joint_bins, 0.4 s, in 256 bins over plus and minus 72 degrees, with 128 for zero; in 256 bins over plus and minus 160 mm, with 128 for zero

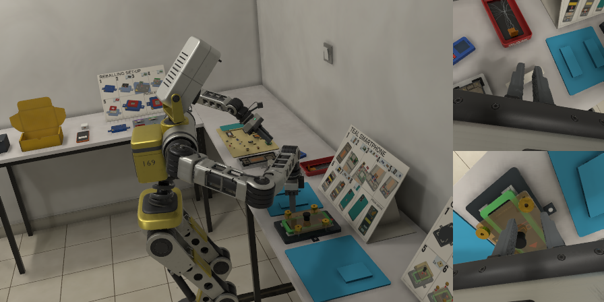R joints 77 41 -85 105 -101 89 -103, 429 -154 864, 0 0 -100, 23 97 0, 37. L joints 17 91 -26 132 -111 39 22, 425 277 948, 63 -33 -70, -47 -88 0, 14. Torso joints 380. Base. Camera 120 -1704 1835, 5 91 -42, 99 -10 -10

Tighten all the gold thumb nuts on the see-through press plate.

133 114 129 85 131 127 78 87 128 129 128 128 128 128 128 33 128 128 128 128
